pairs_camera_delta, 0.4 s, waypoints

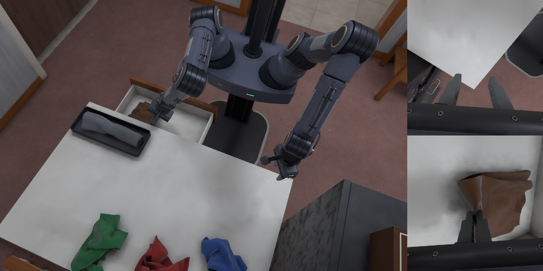R -241 -87 1447, -41 29 87, -84 -50 -22, 4. L 273 131 1065, -4 47 88, -15 -88 46, 44. Base. Camera 1940, 5 -47 -88

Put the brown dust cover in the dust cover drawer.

R: position x=+10 y=+9 z=+8 rotation rx=+0.8 ry=-1.6 rz=+0.9 grip=-4 | L: position x=+0 y=+0 z=+0 | base forward=+0 left=+0 turn_left=+0.0
